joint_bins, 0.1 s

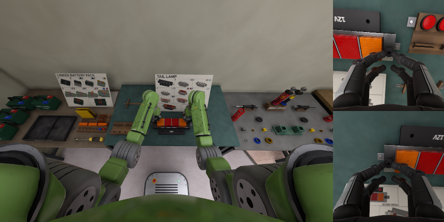R joints -4 4 25 77 133 130 43, 522 -167 71, 5 0 -100, -6 100 0, 12, tips 18 -14 147, 18 14 146, -18 14 147, -18 -14 146. L joints -14 -5 55 48 37 -115 -35, 526 88 71, 5 0 -100, -3 100 0, 11, tips 18 14 147, 18 -13 146, -18 -13 146, -18 13 147. Torso joints 833. Base. Head 0 57. Camera 104 0 817, 54 0 -84, 0 -100 0

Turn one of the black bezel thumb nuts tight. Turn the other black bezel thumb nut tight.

127 126 134 124 129 129 82 26 128 128 128 128 128 128 128 128 128 128 128 128 128 125 135 123 125 129 172 23 128 128 128 128 128 128 128 128 128 128 128 128 128 128 128 128 128 128
